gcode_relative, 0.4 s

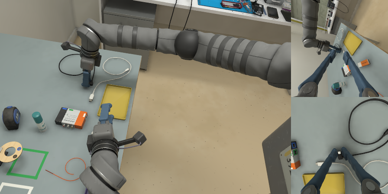R 702 -409 817, 17 3 -98, 19 -98 0, 14. L 534 -192 944, 26 -90 -36, -24 30 -92, 27. Camera 400 174 1500, 4 -64 -77, -97 -20 11

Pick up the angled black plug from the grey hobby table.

T1 G91 G1 X-4.7 Y4.0 Z21.9 A0.6 B0.3 C-2.3 S6.4
